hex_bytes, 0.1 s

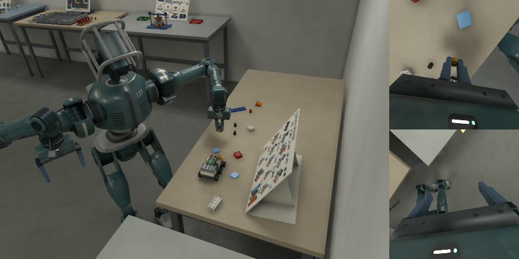R -496 691 782, 0 100 0, -81 0 -58, 110. L 63 917 1297, 0 100 0, -97 0 24, 14. Base. Camera 996, -4 58 82, 100 7 0

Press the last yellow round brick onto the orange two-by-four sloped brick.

80080080080080080000091A81F7D07F8811763FF3800800800
